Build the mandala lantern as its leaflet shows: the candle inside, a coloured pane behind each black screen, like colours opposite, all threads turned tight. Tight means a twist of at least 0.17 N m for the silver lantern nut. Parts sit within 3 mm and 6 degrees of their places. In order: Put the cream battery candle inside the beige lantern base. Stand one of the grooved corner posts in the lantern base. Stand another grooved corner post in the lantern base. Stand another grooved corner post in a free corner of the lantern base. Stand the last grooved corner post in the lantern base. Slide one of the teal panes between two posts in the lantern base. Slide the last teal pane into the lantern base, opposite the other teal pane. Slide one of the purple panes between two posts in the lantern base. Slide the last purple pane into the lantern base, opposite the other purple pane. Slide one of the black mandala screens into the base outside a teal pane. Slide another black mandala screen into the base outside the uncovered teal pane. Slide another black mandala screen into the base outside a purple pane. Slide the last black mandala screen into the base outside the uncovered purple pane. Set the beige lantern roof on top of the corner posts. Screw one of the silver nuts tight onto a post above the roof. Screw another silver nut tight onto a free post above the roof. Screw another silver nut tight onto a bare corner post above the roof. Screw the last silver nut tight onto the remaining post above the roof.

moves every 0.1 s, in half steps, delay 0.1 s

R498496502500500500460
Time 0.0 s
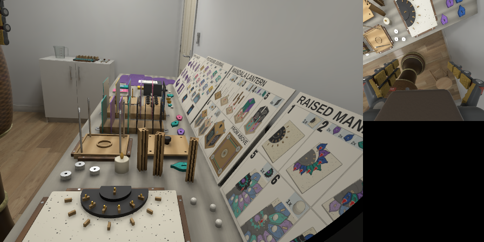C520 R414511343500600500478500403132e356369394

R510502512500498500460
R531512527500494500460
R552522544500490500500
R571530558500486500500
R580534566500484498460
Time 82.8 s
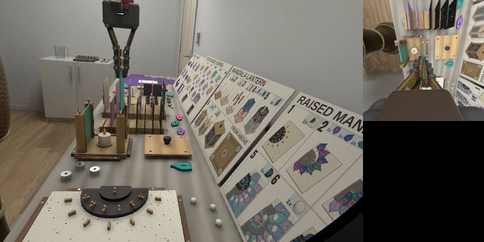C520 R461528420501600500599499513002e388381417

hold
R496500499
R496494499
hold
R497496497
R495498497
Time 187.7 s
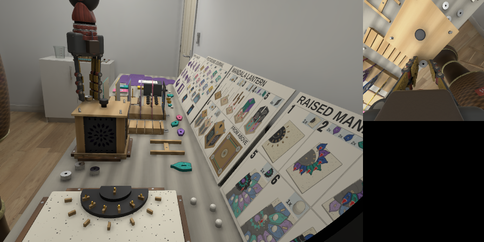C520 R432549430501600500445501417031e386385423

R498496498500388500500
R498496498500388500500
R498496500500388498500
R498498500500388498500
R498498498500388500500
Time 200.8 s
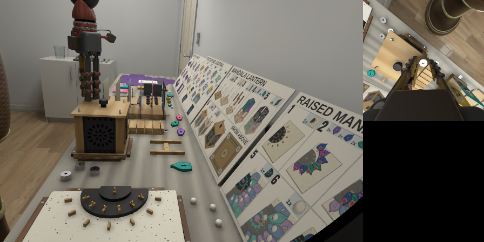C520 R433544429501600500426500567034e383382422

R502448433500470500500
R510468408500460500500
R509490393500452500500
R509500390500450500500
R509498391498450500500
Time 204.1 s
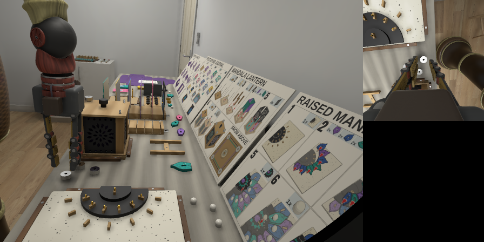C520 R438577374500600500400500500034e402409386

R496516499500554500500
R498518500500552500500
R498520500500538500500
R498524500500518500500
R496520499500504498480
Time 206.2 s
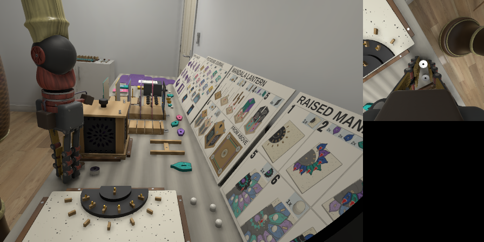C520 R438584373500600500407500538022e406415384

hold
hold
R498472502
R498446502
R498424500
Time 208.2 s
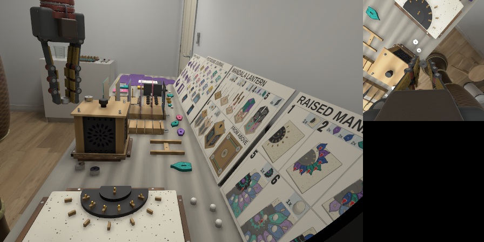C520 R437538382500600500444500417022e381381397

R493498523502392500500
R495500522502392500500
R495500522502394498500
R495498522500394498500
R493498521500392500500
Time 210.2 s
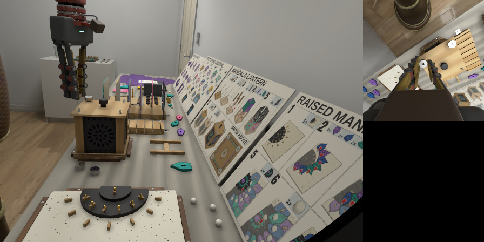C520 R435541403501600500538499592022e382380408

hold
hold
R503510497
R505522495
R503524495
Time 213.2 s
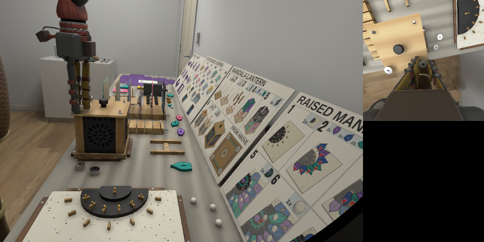C520 R436549402500600500474500404022e388386407

R496498499500616498500
R496498499500616498500
R496498499500616500500
R496498499502616500500
R496498499500618498500
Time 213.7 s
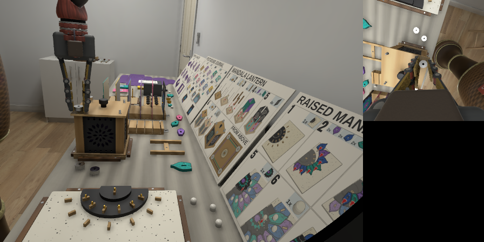C520 R436549402501600500402500480022e388386407

R496498499500618500500
R496498499500616500500
R498498500500616500500
R498498500500618500500
R498498500500618498500
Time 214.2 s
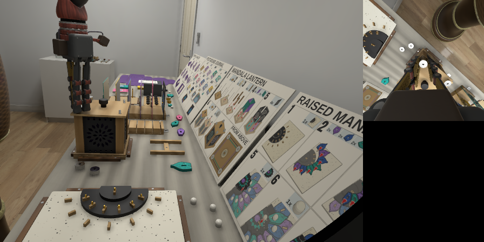C520 R436549402500600500439500579022e388386407

R498500500500608500510
R498498500500566500509
R498498500500524500500
hold
hold
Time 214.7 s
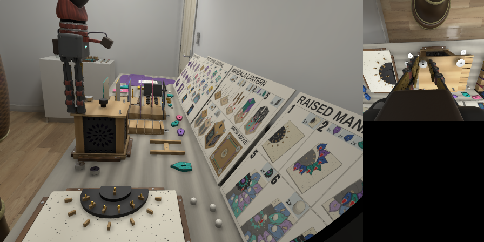C520 R436549403500600500487500599032e388387407

hold
R498498498500492498500
R497498497500452500500
R497496497500410500500
R498496498500392500500
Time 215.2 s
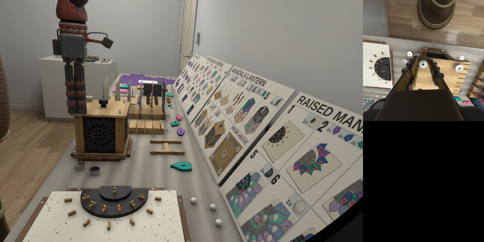C520 R436549402501600500453500588031e388387407

R496496499500388500500
R496496499500386500500
R498496498500388500500
R498498498500388500500
R498498498502388500500
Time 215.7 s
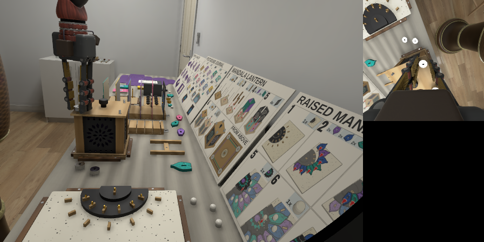C520 R436549402501600499400501502031e388386407

R497498497502388500500
R497496497500388500500
R497496497500388500500
R498496500500388500500
R498496498500388500500
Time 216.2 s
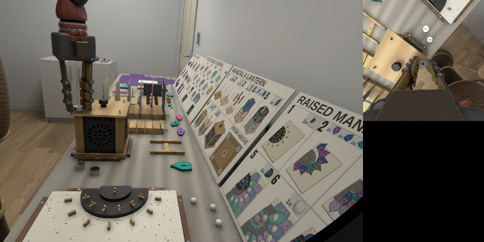C520 R435549402500600500450500413031e388386407

R498496498500386500500
R498498498500386500500
R498498500500388500500
R498496500500388500500
R498496500500388500500
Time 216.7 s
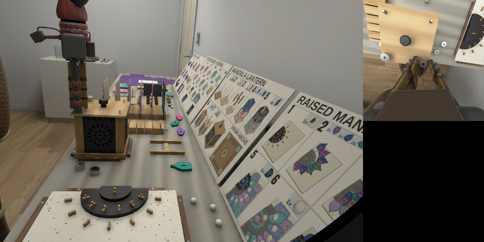C520 R436549402500600500552499415031e388386407

R498496500500388500500
R498498500500388500500
R498498498502388500500
R498496498502388500500
R498496500500388498500
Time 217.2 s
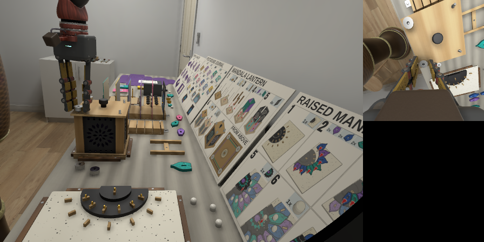C520 R436549402500600500600500504031e388387407

R496496499500394498483
R496496499500434500500
R498496500500478500500
hold
hold
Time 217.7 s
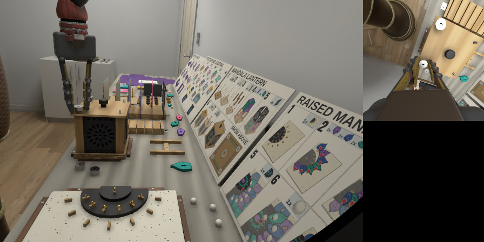C520 R436549402501600500585500552024e388386407

hold
hold
hold
R497498497500508500500
R497498497500548500500
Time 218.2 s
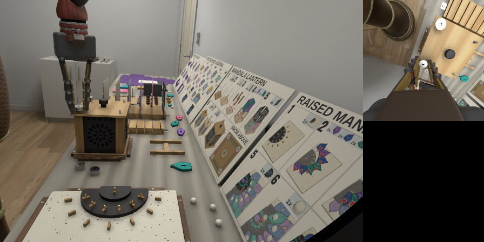C520 R436549402501600500586499550022e388386407

R497498497500590500500
R497498497500608500500
R497498497500612500500
R497498497500612500500
R497498497500612500500
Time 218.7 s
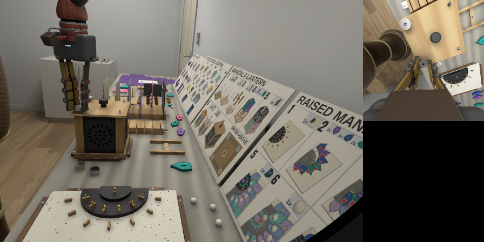C520 R436549402501600500590499457022e388386407

R497498497500612500500
R497498497500612500500
R496498499500612500500
R496498499500614500500
R496498499500614500500
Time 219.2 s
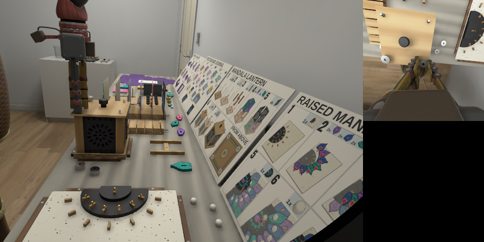C520 R436549402501600500506500400022e388386407

R496498499500612500500
R496498499500612500500
R496498499500612500500
R496498499500612500500
R496498499500612500500
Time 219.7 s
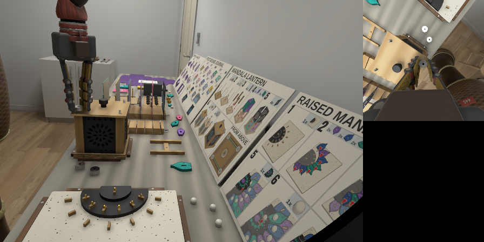C520 R436549402501600500416500446022e388386407

R496498499500612500500
R496498499500614500500
R496498499500614500500
R496498499500612500500
R496498499500612500500
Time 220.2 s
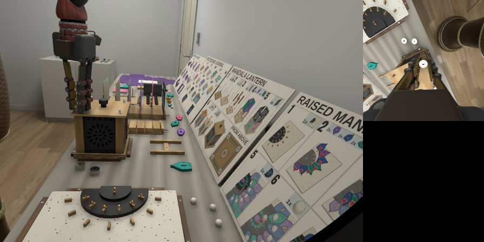C520 R436549402501600500408501538022e388386407

R496498499500612500500
R498498500500612500500
R498498500500604500510
R498498500500566500509
R496498499500524500500
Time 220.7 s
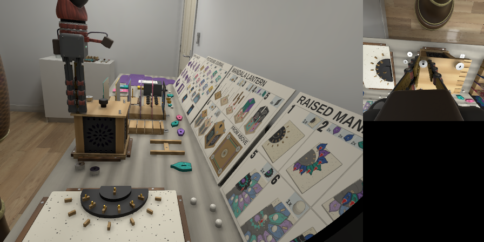C520 R436549402501600500485500599022e388387407

hold
hold
hold
hold
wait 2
R498496498500452500500
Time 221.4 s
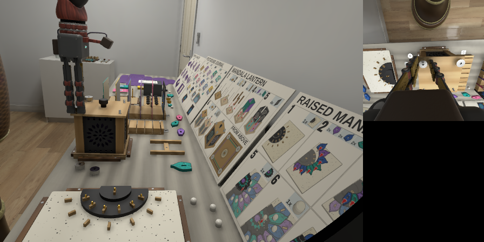C520 R436550402500600500486500599031e388387407

R498496498500404500500
R498498500500390500500
R496498499500388500500
R497496497500388500500
R497496497500388500500
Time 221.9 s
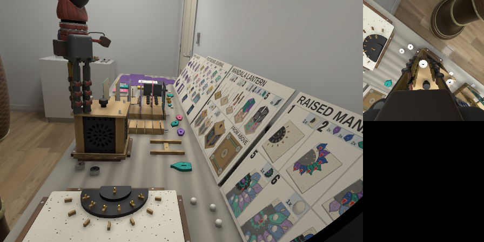C520 R436550402500600500415501552031e388387407

R497496497500388500500
R498498498502388500500
R498496498502388500500
R498496498500386500500
R498496498500386500500
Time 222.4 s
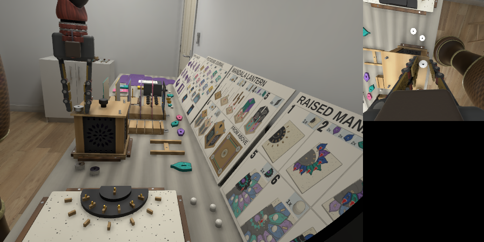C520 R436549402500600500413500451031e388386407

R498498500500388500500
R498498500500388500500
R497498497500388500500
R498496498500388500500
R498496498500388500500
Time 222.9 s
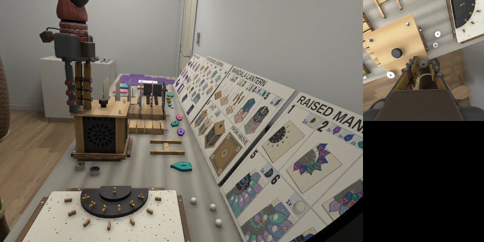C520 R436550402500600500502500400031e388387407

R498496500500388500500
R498498500500388500500
R498498500500388500500
R498496500502388500500
R498496500502388500500
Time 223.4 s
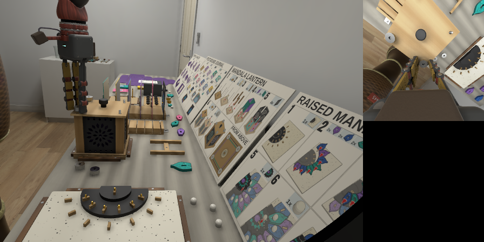C520 R436550402500600500588499453031e388387407

R498498498500388498500
R497498497500386498500
R496496499500394500483
R496496499500436500500
R498496500500478500500
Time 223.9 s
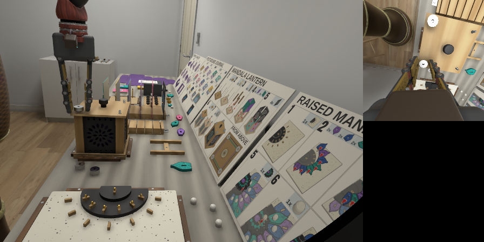C520 R436549402500600500587500549031e388387407

hold
hold
hold
hold
hold
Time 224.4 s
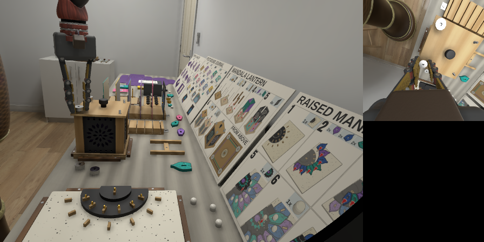C520 R436549402500600500585500552023e388387407

hold
hold
R497498497500508500500
R497498497500546500490
R497498497500590500500
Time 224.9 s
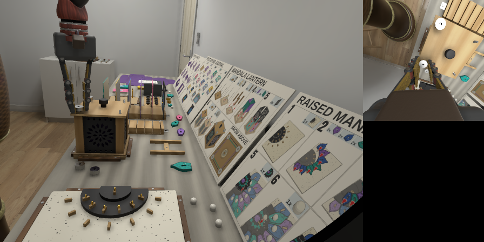C520 R436549402500600500589500546022e388387407

R497498497500608500500
R497498497500612500500
R497498497500612500500
R497498497500612500500
R497498497500612500500
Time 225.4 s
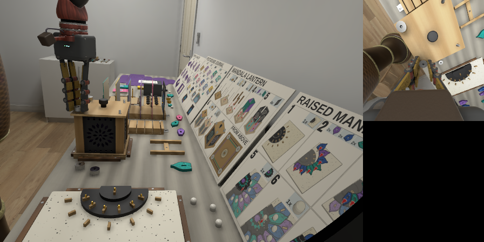C520 R436549402501600500591500458022e388387407

R497498497500612500500
R496498499500614500500
R496498499500614500500
R496498499500612500500
R496498499500612500500
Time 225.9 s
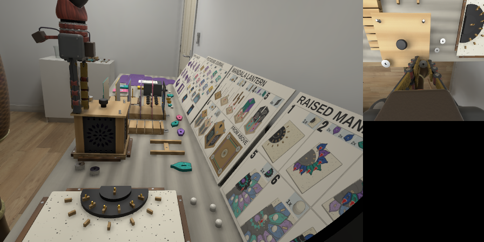C520 R436549402501600500496500400022e388386407

R496498499500612500500
R496498499500612500500
R496498499500612500500
R496498499500614500500
R496498499500614500500
